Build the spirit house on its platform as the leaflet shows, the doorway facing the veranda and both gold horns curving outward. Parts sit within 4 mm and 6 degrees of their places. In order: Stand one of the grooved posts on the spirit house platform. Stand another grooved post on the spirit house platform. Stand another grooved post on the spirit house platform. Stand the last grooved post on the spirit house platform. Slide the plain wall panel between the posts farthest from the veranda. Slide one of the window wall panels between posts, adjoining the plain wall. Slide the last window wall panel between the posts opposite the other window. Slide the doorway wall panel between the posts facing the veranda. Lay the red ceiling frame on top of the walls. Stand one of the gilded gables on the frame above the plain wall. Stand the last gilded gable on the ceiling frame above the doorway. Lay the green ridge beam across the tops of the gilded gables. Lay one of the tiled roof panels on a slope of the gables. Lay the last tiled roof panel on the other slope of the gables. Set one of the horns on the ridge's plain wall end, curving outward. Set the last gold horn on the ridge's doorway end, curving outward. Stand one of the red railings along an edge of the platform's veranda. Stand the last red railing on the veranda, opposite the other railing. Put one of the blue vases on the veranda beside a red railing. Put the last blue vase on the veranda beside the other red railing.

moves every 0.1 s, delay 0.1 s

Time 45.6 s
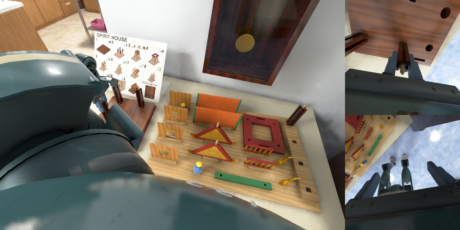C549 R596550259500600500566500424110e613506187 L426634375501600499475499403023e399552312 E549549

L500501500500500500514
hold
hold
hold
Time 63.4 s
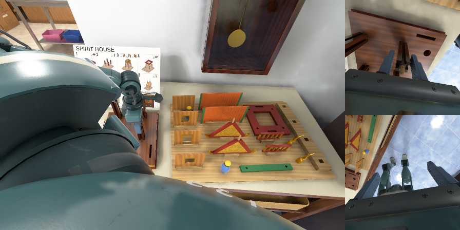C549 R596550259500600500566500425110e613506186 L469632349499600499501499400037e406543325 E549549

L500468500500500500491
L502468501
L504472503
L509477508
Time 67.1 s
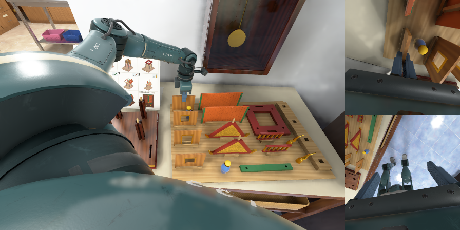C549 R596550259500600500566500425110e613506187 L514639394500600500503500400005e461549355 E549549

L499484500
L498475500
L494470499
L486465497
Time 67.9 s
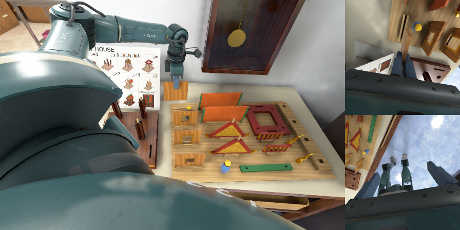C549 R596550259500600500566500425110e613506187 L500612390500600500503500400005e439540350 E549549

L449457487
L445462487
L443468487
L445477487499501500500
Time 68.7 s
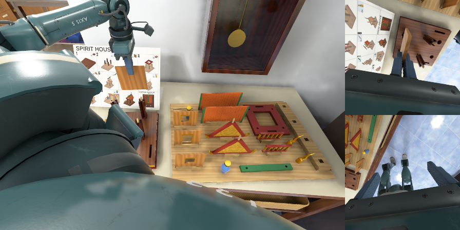C549 R596550259500600500566500425110e613506187 L459592380501600500502500400005e407545326 E549549

L478511495
L488516498
L495518499
L499512500
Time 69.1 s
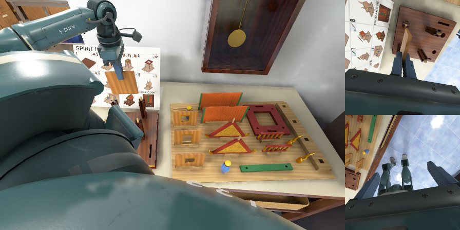C549 R596550259500600500566500425110e613506187 L453598378501600500502500400005e404546322 E549549

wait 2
L501500500
L501502501
L501504502
L500506502
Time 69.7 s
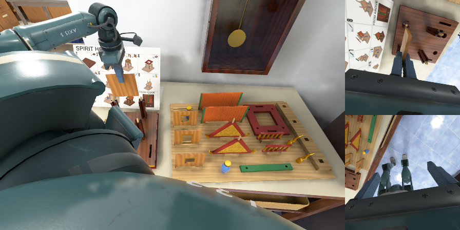C549 R596550259500600500566500425110e613506187 L453599378501600500503500400005e404546322 E549549

L500506501
L500506500
L500506500
L500506500
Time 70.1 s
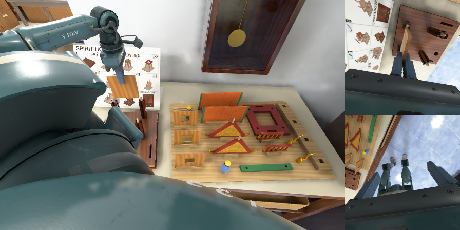C549 R596550259500600500566500425110e613506187 L453602379501600500502500400005e404546322 E549549

L500506500
L500506500500500501500
L500505500
L500505500
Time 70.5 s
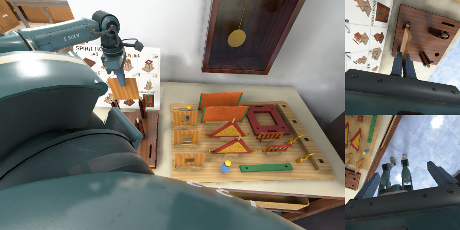C549 R596550259500600500566500425110e613506187 L453605379500600500502500400005e405545323 E549549

L499506500
L499506500
L500506500
L500505500
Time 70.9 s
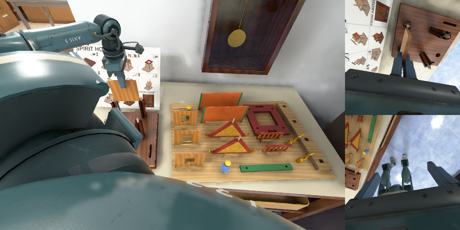C549 R596550259500600500566500425110e613506187 L453607379500600500502500400005e405545323 E549549

L500503500
L500501500
hold
hold
L500510500e500505499
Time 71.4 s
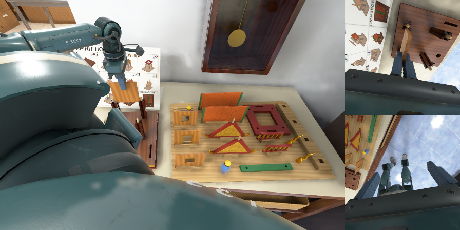C549 R596550259500600500566500425110e613506187 L453608379500600500502500400005e405545323 E549549

L500520500e501503501
L500528500e503500504
L500532500e504497506
L501533500e506499508
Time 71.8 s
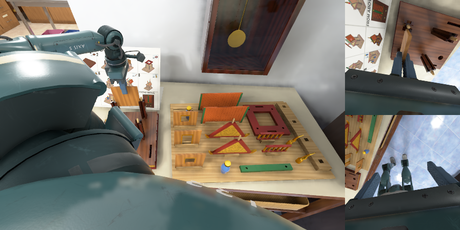C549 R596550259500600500566500424110e613506187 L453617379500600499502499400005e406546324 E549549

L500532500
L500527500
L500522500501500500500
L500516500
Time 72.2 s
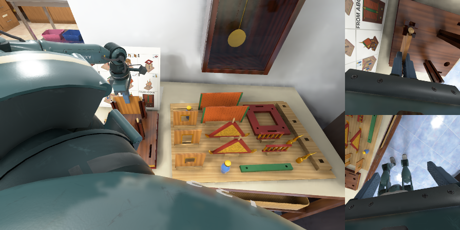C549 R596549259500600500566500425110e613506187 L453629379500600499503499400005e409544328 E549549

L500511500
L500506500
hold
hold
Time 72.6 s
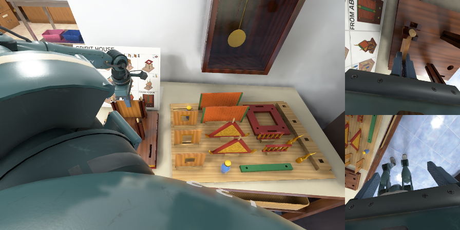C548 R596550259500600500566500425110e613506187 L453633379500600500502500400005e409544329 E549549

hold
L500501501
hold
hold
hold
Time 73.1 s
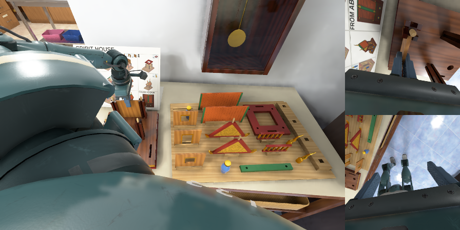C549 R596550259500600500566500425110e613506187 L453633379500600500502500400005e409544329 E549549

L500500500500500500500
hold
hold
hold
L500500500500500500515
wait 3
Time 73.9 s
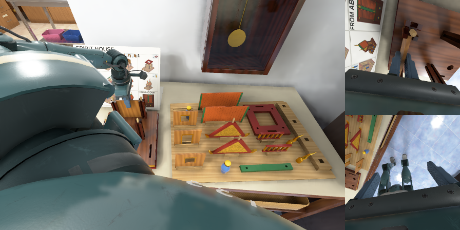C549 R596549259500600500566500425110e613506187 L453633379500600500502500400020e409544329 E549549

L500498500
L501491500
L501482500500500500508
L502473498
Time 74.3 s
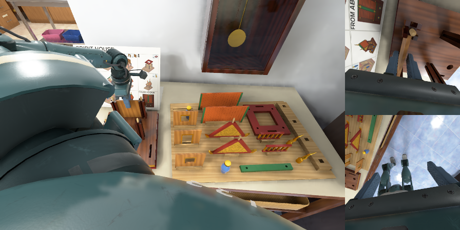C549 R596550259500600500566500425110e613506187 L453630379500600500502500400020e408544327 E549549

L504468496
L510470490
L516475484
L523482478e498503497
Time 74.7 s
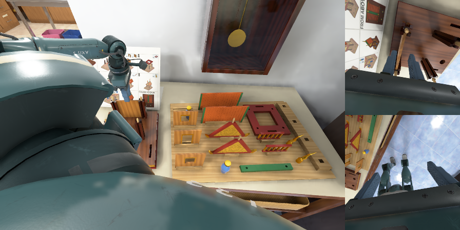C549 R596550259500600500566500425110e613506187 L456618376500600500502500400028e406544324 E549549

L529488472
L537493466
L542495460
L545498457
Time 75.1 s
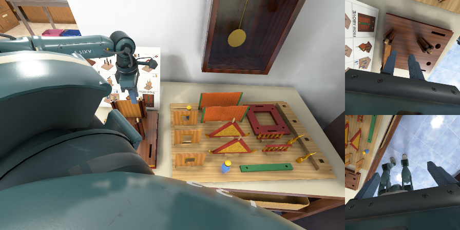C549 R596549259500600500566500425110e613506187 L469613364500600500502500400028e407544326 E549549

L546499456
L547500455
L547500456
L547501455
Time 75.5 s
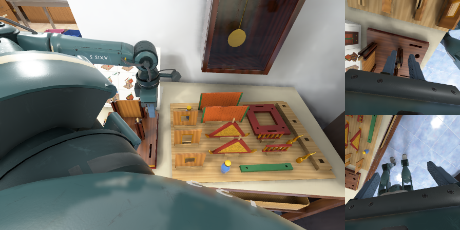C549 R596549259500600500566500425110e613506187 L488613345500600500502500400028e418542337 E549549

Re500500501 L545503457e550492534
L541505461
L536507466
L530512470
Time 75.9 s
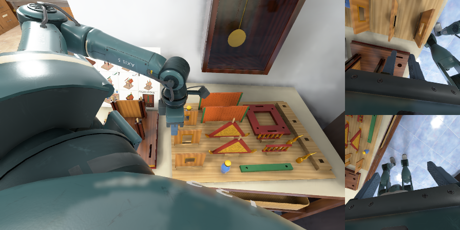C549 R596549259500600500566500425110e613506187 L506614328499600500502500400028e440539350 E549549

L525517476
L518523482
L512526488e527509505
L506524494e516507503
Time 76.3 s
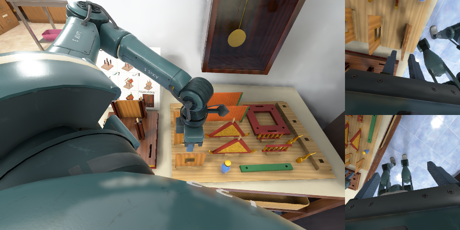C549 R596549259500600500566500425110e613506187 L515622319499600500503500400028e456542355 E549549

L502519499500500499500
L500511500
hold
hold
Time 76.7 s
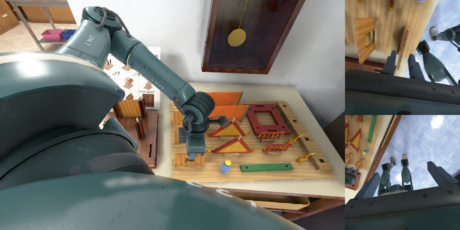C549 R596549259500600500566500425110e613506187 L516628318500600500503500400028e458544355 E549549

L500501501
L500510502
L501519502499499500500
L501522501
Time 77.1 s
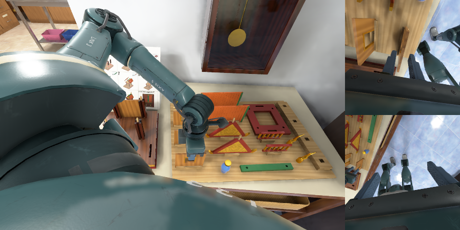C549 R596549259500600500566500425110e613506187 L516632319500600499503499400028e459545355 E549549

L500519501500500500472
L500512500
L500506500
hold
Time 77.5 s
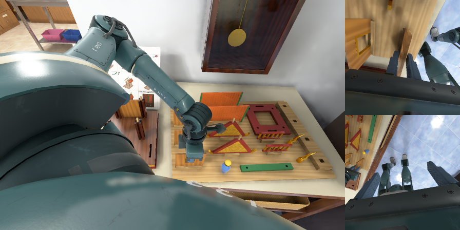C549 R596549259500600500566500425110e613506187 L516638319500600499503499400010e461548355 E549549

L500500500
hold
hold
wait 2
L500493500
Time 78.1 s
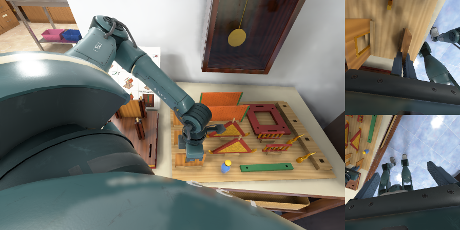C549 R596549259500600500566500425110e613506187 L516638319500600499503499400005e461548355 E549549

L500484500500499500500
L498477501500497500500
L495474503500494500500e486487499
L487471508500489500500e474486496
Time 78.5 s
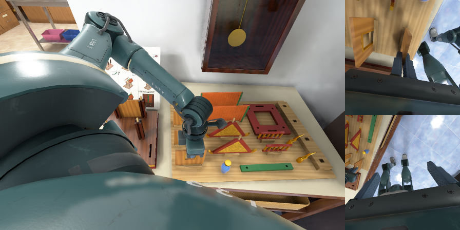C549 R596549259500600500566500425110e613506187 L515630319500600499508499400005e456545354 E549549

L478469512500484500500e461486492
L468466518500479501500
L460464523500475501500
L455463526500473500500
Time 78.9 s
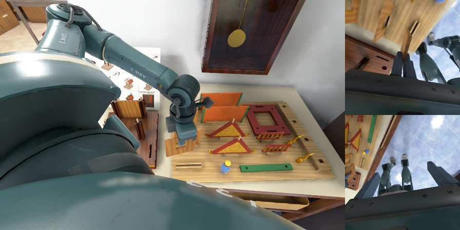C549 R596550259500600500566500425110e613506187 L503616326500600500535499407005e435540348 E549549

L452464527500472500500
L449466528500471501500
L448469529500471501500e449515449
L446472531500471501500e459519450
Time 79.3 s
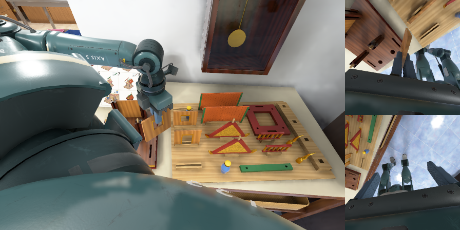C549 R596550259500600500566500425110e613506187 L483602338501600500570499429005e409544328 E549549

L445476531500472501500
L444481532500472501500
L445485531500472501500
L447490530500474501500
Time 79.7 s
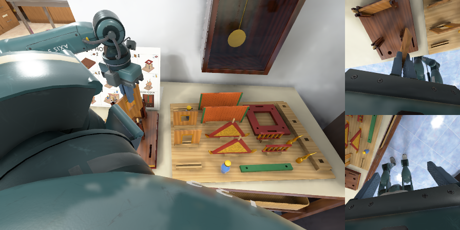C549 R596550259500600500566500425110e613506187 L461593350501600500593499462005e398549311 E549549

L452494528500477501500e491495481
L459498524500480501500e494495487
L465501520500483501500e497498492
L474506515500487501500
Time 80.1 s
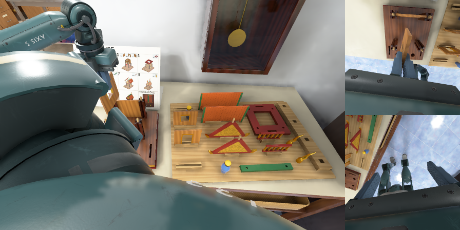C549 R596549259500600500566500425110e613506187 L443592360500600499600500491005e395548304 E549549

L481511511501490501500
L489515506501493500500
L496516502500496500500
L499511501
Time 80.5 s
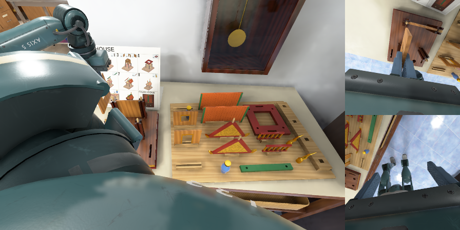C549 R596549259500600500566500425110e613506187 L438598363500600499600500502005e395548302 E549549

hold
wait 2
L501501500
L501503501
L501505502501500500500
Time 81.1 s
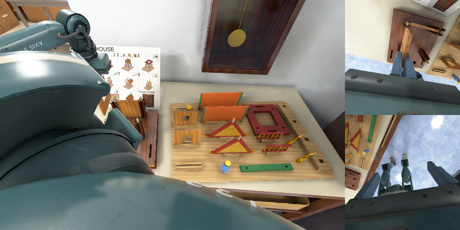C549 R596549259500600500566500425110e613506187 L438599363500600500600500502005e395548303 E549549

L500506502
L500506501
L500506500
L500506500e500504499
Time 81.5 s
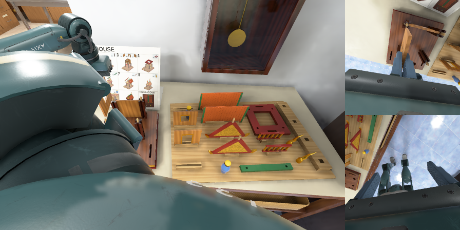C549 R596549259500600500566500425110e613506187 L438601363500600500600500502005e395548303 E549549

L500506500
L500505500
L500506500
L500506500
